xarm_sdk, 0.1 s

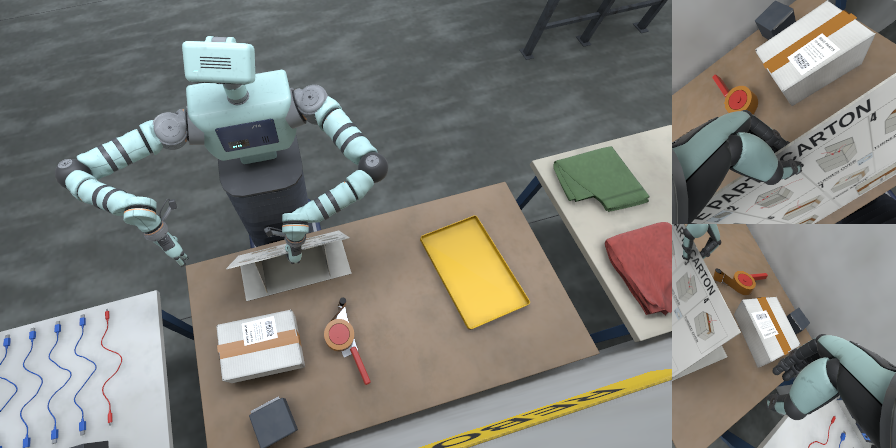R 423 -261 371, -16 -7 -98, 91 37 -18, 26, tips 8 20 103, 19 57 108, 3 61 107. L 440 52 242, -45 -25 -86, -87 -10 49, 1, tips 13 -29 105, 18 -43 106, 4 -44 105. Base. Camera 952 133 1480, -43 7 -90, 21 98 -2
right.set_servo_cartesian([423.4, -261.0, 371.3, -169.8, 0.1, 112.3])
right.set_gripper_position(276)
right.move_thumb(8.2, 20.1, 103.3)
right.move_index(18.8, 57.0, 107.9)
right.move_middle(2.8, 60.7, 107.2)
left.set_servo_cartesian([440.2, 51.9, 242.2, 150.3, -10.0, -77.5])
left.set_gripper_position(13)
left.move_thumb(13.0, -29.4, 104.6)
left.move_index(18.2, -42.8, 105.6)
left.move_middle(4.3, -43.8, 105.4)
base.move(0.0, 0.0, 0.0)

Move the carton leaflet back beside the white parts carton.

right.set_servo_cartesian([423.3, -261.1, 371.4, -169.7, 0.1, 112.3])
right.set_gripper_position(641)
right.move_thumb(10.2, 2.1, 103.3)
right.move_index(19.8, 77.0, 105.9)
right.move_middle(2.8, 76.8, 105.2)
left.set_servo_cartesian([439.9, 51.7, 242.1, 150.3, -9.9, -77.5])
left.set_gripper_position(24)
left.move_thumb(13.0, -28.4, 104.6)
left.move_index(18.2, -44.0, 105.3)
left.move_middle(4.3, -46.8, 105.4)
base.move(0.0, 0.1, 0.0)
